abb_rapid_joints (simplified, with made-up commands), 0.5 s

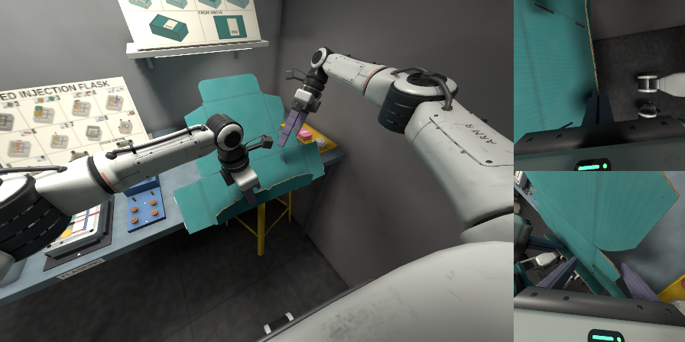R joints 96 34 -101 30 125 -100 -38, 582 -326 904, -13 44 -89, 55 -71 -43, 104. L joints 84 -4 -88 72 86 -78 -9, 454 -138 818, 2 -21 -98, -99 -10 0, 3. Torso joints 279. Base. Head -22 44. Camera 145 -31 1252, 67 -27 -69, -38 -93 0
T_ROB_R: MoveAbsJ [96.1,33.8,-101.5,29.8,125.4,-99.6,-37.8], v10, fine, tool0;
T_ROB_R: g_MoveTo 104.3;
T_ROB_L: MoveAbsJ [84.1,-3.7,-88.4,72.1,85.6,-78.3,-8.5], v10, fine, tool0;
T_ROB_L: g_MoveTo 2.5;
Set_torso [279.0];
Set_base [0.0,0.0,0.0];
Set_head [-22.3,43.9];

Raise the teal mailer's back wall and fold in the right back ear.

T_ROB_R: MoveAbsJ [99.9,43.0,-104.5,45.9,127.0,-96.1,-32.0], v150, fine, tool0;
T_ROB_R: g_MoveTo 17.3;
T_ROB_L: MoveAbsJ [83.6,-3.7,-88.8,71.6,85.2,-77.7,-9.1], v10, fine, tool0;
T_ROB_L: g_MoveTo 0.0;
